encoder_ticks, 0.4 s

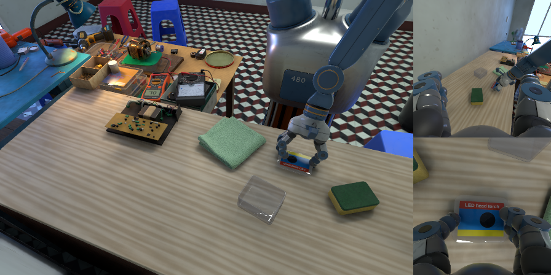R joints -66 85 -45 113 152 14 -9, 463 21 28, 50 -7 -86, -1 -100 7, 64, tips 0 -45 116, 15 35 117, -15 48 118. L joints 52 36 4 99 60 85 -51, 436 336 281, 47 -88 -8, -87 -48 11, 115, tips 0 72 116, 15 -71 117, -15 -71 117. Torso joints 149. Camera 947 -23 598, -59 -30 -75, -40 92 -5
1299,3019,1538,3333,3774,2206,1941,64,0,-45,116,15,35,117,-15,48,118,2640,2457,2088,3176,2729,3019,1470,115,0,72,116,15,-71,117,-15,-71,117,149

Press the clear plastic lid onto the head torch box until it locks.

1328,2929,1530,3326,3624,2143,2035,49,0,-39,115,15,34,117,-15,40,117,2639,2457,2088,3176,2729,3019,1470,115,0,72,116,15,-71,117,-15,-71,117,149
